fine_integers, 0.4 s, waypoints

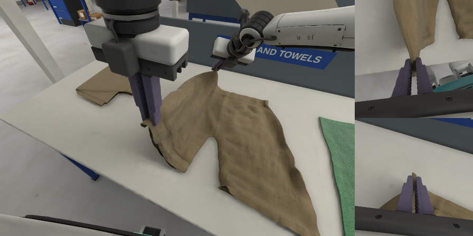R 725 -64 932, 64 21 -74, 8 -97 -21, 6. L 337 96 1022, -1 1 -100, -28 -96 -1, 10. Base. Head 9 49. Camera 147 12 1245, 65 10 -75, 15 -99 0
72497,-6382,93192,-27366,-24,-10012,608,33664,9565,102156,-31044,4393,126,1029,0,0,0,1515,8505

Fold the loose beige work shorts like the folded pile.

71384,-10422,94656,-26772,1617,-9673,733,32131,3460,104953,-31086,4240,-60,700,-16,0,0,1509,8506
